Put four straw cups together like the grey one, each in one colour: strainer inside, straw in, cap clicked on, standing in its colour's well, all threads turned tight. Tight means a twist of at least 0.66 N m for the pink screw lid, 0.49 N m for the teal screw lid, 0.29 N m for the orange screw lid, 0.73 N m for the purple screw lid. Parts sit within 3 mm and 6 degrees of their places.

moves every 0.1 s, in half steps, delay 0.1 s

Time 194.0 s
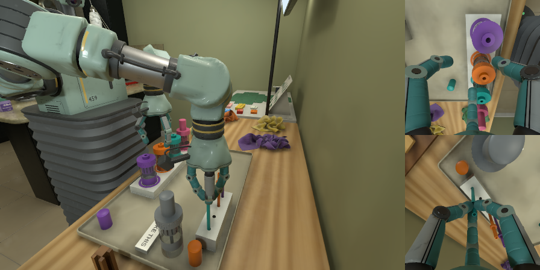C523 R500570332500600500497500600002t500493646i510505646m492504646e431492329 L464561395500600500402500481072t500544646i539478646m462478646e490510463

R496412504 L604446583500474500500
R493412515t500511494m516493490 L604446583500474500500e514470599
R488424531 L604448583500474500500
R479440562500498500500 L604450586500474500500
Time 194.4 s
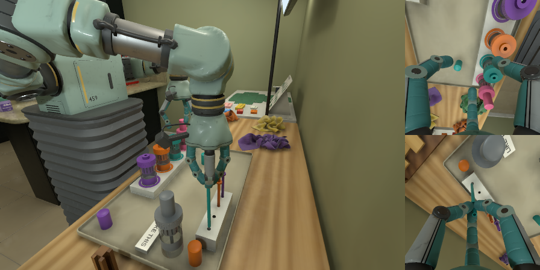C523 R499557333500600500497500600002t500493646i510506646m492504646e429484330 L482553409500600500406500466072t500544646i539478646m462478646e493504480

R471450591 L604448586500474500500
R463460615 L605448585501472499500
R458468625 L602448582501474499500
R457474629501498501500 L597452579501474499500
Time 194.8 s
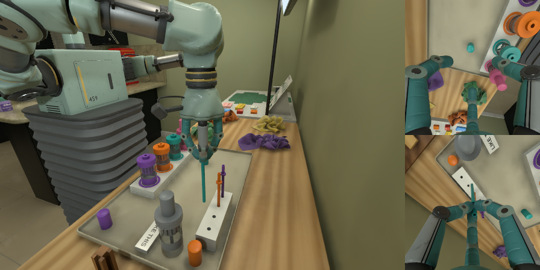C523 R495550347500600500496500600002t500493646i510506646m492504646e427477332 L499545422500600500412500452072t500544646i539478646m462478646e493497493

R458476628 L587456572500478500500
R458476628501498501500 L571464557500482500500
R458478628 L551472542500486500500
R457478626 L529484525
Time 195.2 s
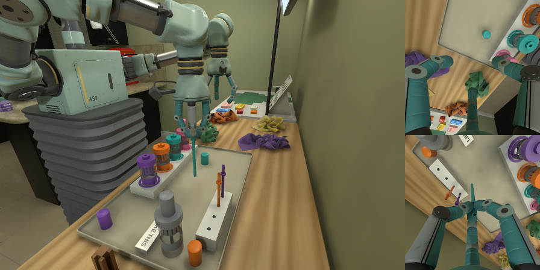C523 R490547366500600500495500600002t500493646i510506646m492504646e427473335 L513539433500600500418499443072t500544646i539478646m462478646e491493499

R457478626500498500500
R457476626
R457476626i484490490m517494490
R457476626e525474570
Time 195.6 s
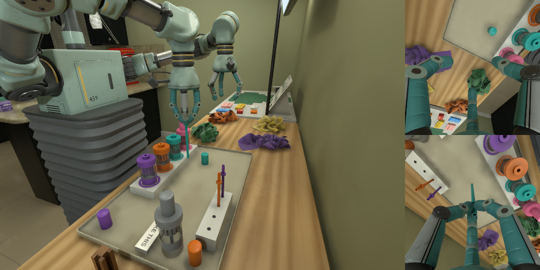C523 R483543387500600500495500600002t500493646i510506646m492504646e430468343 L517537436499600500420499440072t500544646i539478646m462478646e491492500

R457478626
R460478618500498500500
R463480607
R471484583
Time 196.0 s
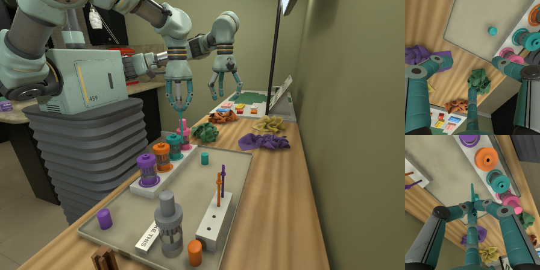C523 R476539410500600499494501600002t500493646i510506646m492504646e434463358 L517537436500600500420500440072t500544646i539478646m462478646e491492500

R479488559 L496496498
R485492534
hold
R494498503503500500500
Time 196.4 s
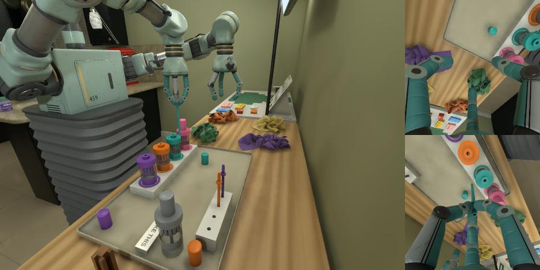C523 R473538420500600499494501600002t500493646i510506646m492504646e435461363 L517537436500600500420500440072t500544646i539478646m462478646e491492500

hold
hold
hold
hold
